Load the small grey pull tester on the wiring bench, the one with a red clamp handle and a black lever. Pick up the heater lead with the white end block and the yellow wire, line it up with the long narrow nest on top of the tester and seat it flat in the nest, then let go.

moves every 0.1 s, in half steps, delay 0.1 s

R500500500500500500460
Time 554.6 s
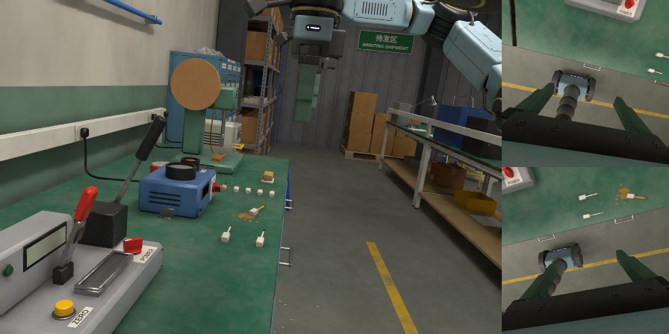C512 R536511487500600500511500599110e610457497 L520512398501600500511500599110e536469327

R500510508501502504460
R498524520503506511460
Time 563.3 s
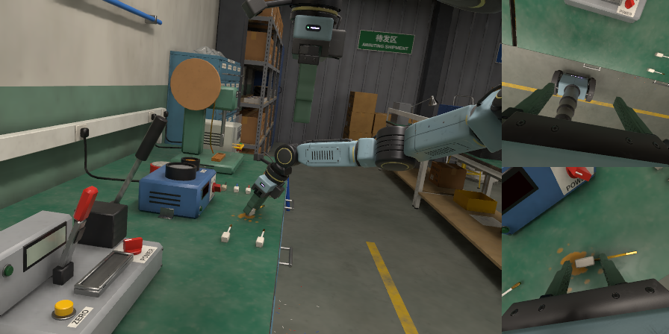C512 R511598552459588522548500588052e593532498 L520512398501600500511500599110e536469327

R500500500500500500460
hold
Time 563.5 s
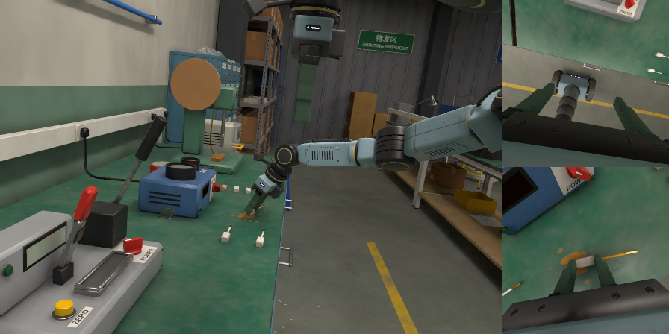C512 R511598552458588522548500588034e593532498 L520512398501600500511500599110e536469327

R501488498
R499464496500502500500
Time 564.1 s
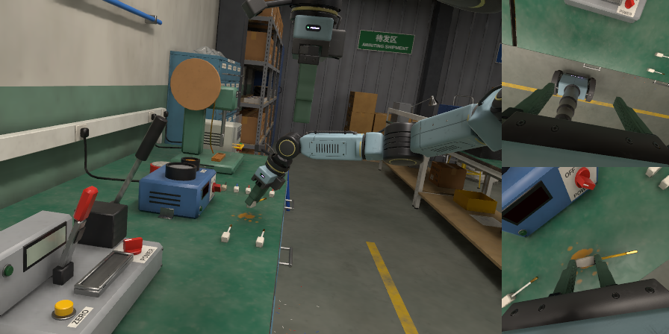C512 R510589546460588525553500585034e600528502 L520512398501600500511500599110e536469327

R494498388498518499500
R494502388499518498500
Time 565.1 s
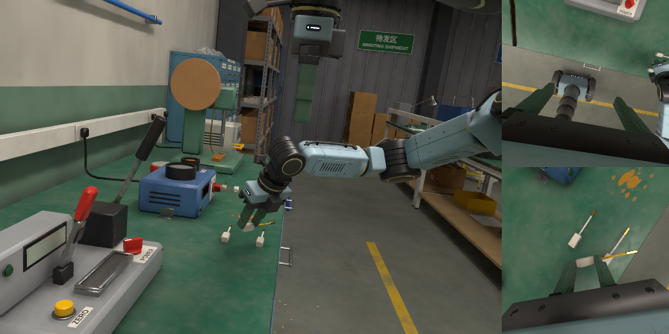C512 R507586487471588537579501561034e593540493 L520512398501600500511500599110e536469327

R493504390500518500500
R495512393500520500500e448530434
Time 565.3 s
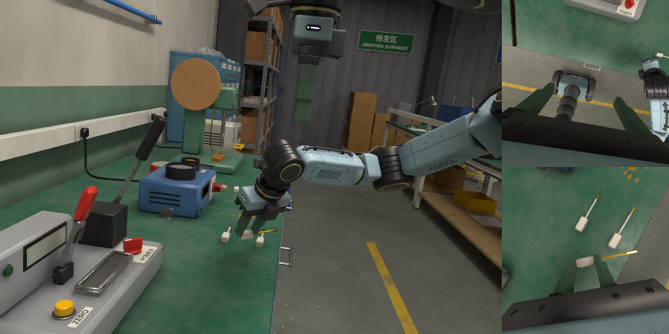C512 R506587472475588539584500554034e585546484 L520512398501600500511500599110e536469327

R494526409500518500500e457526438
R496546434500514500500
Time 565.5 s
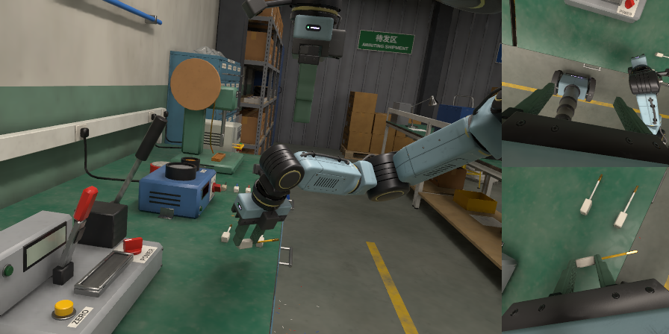C512 R506588463477588541587500549034e582548480 L520512398501600500511500599110e536469327

R500552465500508500500
R500540485
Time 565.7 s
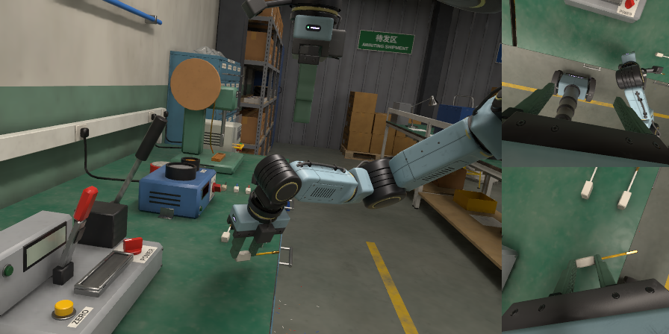C512 R505592456479588542590500544034e579551474 L520512398501600500511500599110e536469327

R501524498
hold
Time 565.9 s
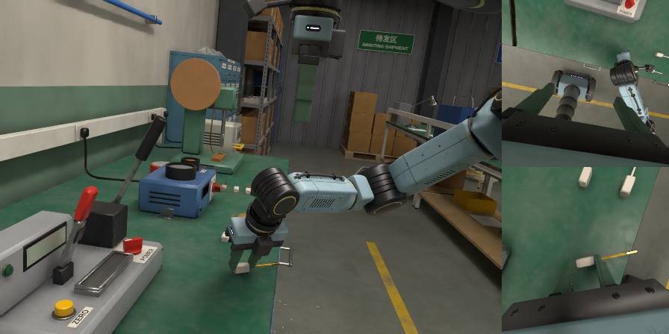C512 R505597454480588543590500543034e579552472 L520512398501600500511500599110e536469327

hold
hold
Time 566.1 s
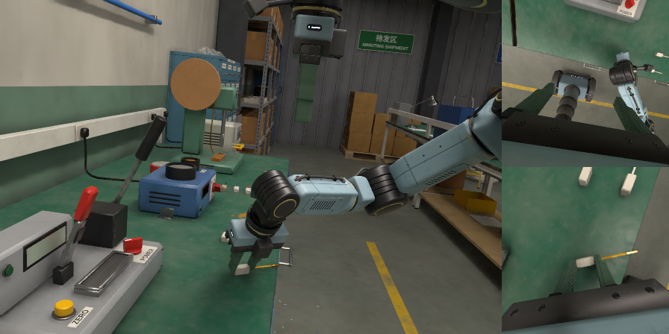C512 R505597454480588543590500543034e579553472 L520512398501600500511500599110e536469327

R502504501498500499522
R502500501
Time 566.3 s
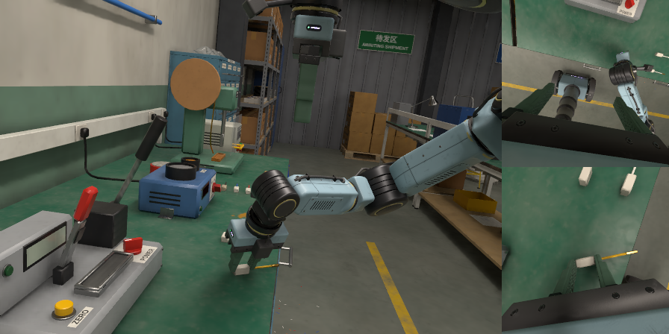C512 R505597454480588543590500543035e579553472 L520512398501600500511500599110e536469327

hold
R502496501498500499500
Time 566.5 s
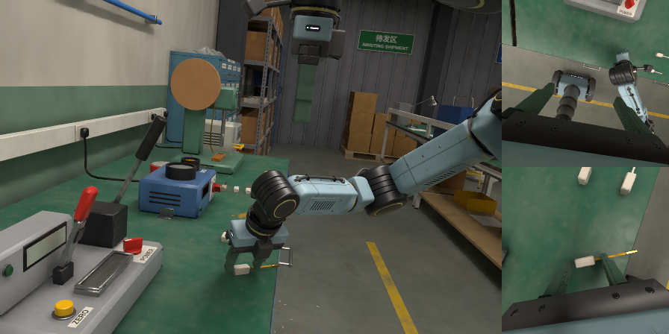C512 R505597454480588543591500543056e579553472 L520512398501600500511500599110e536469327

R502494499492500498500
R500492500483500493500
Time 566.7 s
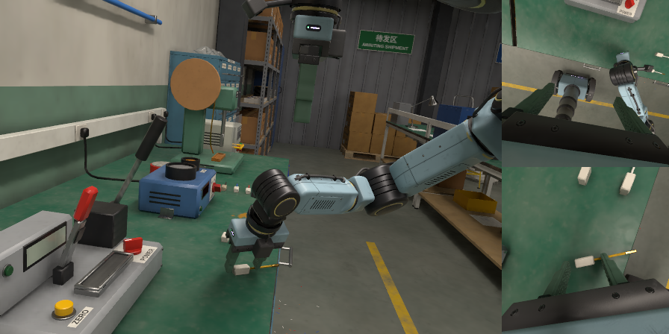C512 R506597454480589542591500542056e579553472 L520512398501600500511500599110e536469327

R500490500475500487500
R500488500469500485500
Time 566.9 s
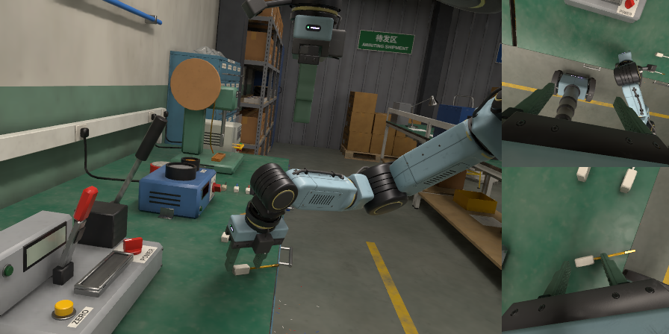C512 R506596454485593532591500542056e579552473 L520512398501600500511500599110e536469327

R499492502467500485500
R499496504467500485500
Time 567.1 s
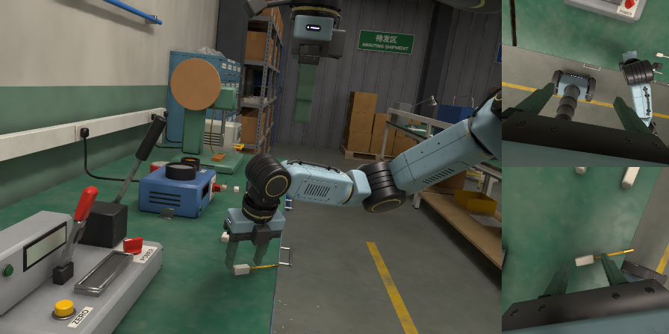C512 R506595454490597521591500543056e579551474 L520512398501600500511500599110e536469327

R497498503467500485500
R497500503467500485500
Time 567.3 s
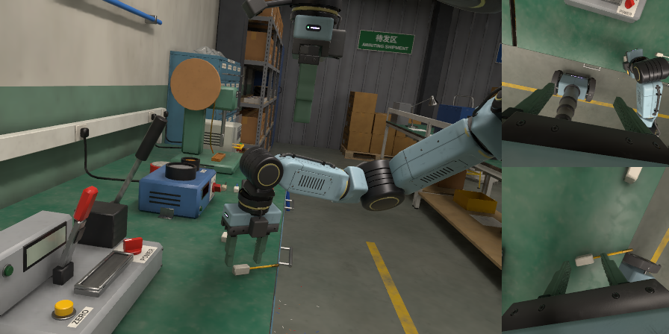C512 R506595454495599511590500543056e579550474 L520512398501600500511500599110e536469327

R499502504467500485500
R498502506467500485500
